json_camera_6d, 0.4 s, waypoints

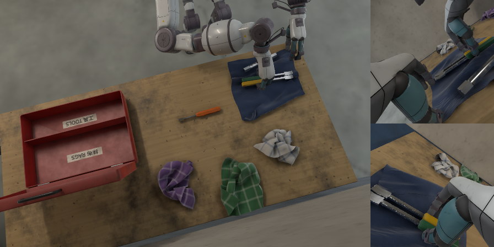R 354 -204 1287, 2 29 96, 17 94 -29, 34, tips 21 24 154, 28 78 155, 5 78 155. L 505 -341 1323, 7 66 75, -7 -74 67, 60, tips 21 -17 153, 30 -98 155, 6 -98 154. Base. Camera 2020, -4 -29 -96
{"right": {"position": [0.354, -0.204, 1.287], "rotation": [0.986, -0.164, 0.031, 0.165, 0.942, -0.291], "gripper": 0.034, "thumb": [0.021, 0.024, 0.154], "index": [0.028, 0.078, 0.155], "middle": [0.005, 0.078, 0.155]}, "left": {"position": [0.505, -0.341, 1.323], "rotation": [-0.995, 0.096, 0.006, -0.068, -0.743, 0.666], "gripper": 0.060, "thumb": [0.021, -0.017, 0.153], "index": [0.030, -0.098, 0.155], "middle": [0.006, -0.098, 0.154]}, "base": [0.000, 0.000, 0.000]}

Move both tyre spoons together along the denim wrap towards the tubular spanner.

{"right": {"position": [0.354, -0.204, 1.290], "rotation": [0.986, -0.164, 0.031, 0.166, 0.942, -0.291], "gripper": 0.019, "thumb": [0.024, 0.060, 0.143], "index": [0.029, 0.054, 0.147], "middle": [0.006, 0.065, 0.150]}, "left": {"position": [0.505, -0.341, 1.324], "rotation": [-0.995, 0.096, 0.006, -0.068, -0.742, 0.667], "gripper": 0.060, "thumb": [0.021, -0.018, 0.154], "index": [0.030, -0.098, 0.155], "middle": [0.006, -0.098, 0.154]}, "base": [0.000, 0.000, 0.000]}
